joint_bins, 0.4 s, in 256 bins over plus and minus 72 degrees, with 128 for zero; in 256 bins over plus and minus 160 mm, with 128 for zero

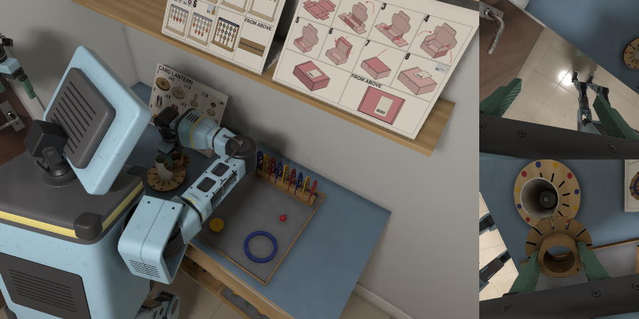R joints 109 26 -92 102 -91 87 7, 460 -81 173, 0 0 -100, 93 -36 0, 55. L joints 167 66 -114 100 -63 116 -145, 377 414 463, 0 1 -100, 0 -100 -1, 110. Torso joints 462. Base. Camera -287 -538 1157, 63 17 -76, 26 -97 0

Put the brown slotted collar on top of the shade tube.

128 118 129 120 128 129 131 120 128 128 128 128 128 128 128 255 128 128 128 128
